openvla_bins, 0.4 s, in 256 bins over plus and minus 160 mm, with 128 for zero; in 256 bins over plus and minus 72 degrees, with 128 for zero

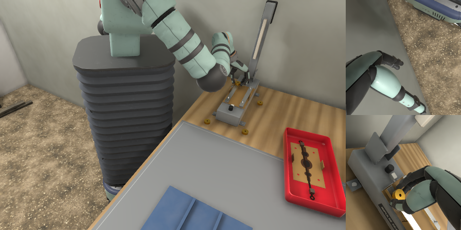R 289 -147 1017, -3 77 64, 97 17 -16, 22, tips 16 22 104, 21 56 106, 6 58 106. L -349 -144 1510, -75 38 55, -66 -49 -57, 81, tips 13 10 103, 18 -89 104, 3 -89 105. Base. Camera 1366, 3 -77 -64

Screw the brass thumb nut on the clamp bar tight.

128 129 128 131 62 74 89 128 127 128 128 130 128 128 129 128 128 128 128 128 128 128 255 128 128 128 128 128 128 128 128 128 128 128 128
